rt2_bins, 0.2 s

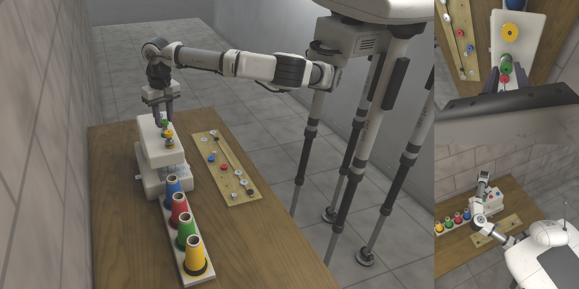R 815 -17 243, 1 0 -100, 95 31 1, 33. Base. Camera 949 869 775, -27 -77 -58, -94 33 0

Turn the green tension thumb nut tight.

0 128 128 128 127 129 178 200 128 128 128
